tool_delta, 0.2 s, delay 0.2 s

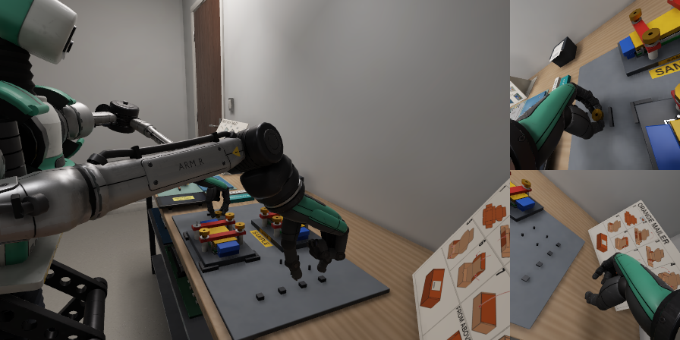R 86 255 426, 1 100 1, 91 -2 41, 17, tips 15 24 124, 15 69 126, 6 44 74, -10 40 66, -21 39 60. L -118 364 939, 1 100 0, -72 0 -69, 19, tips 15 -28 124, 24 -62 126, 6 -62 125, -9 -40 60, -21 -40 55. Base. Camera 400, 0 23 97, 100 -1 0

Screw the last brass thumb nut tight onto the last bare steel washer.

R500500500500500500501t500500500i501499500m500500500r500500500l501500499 L528540444500500493485t501489497i499505498m500505498r499499497l500499497 B500500500
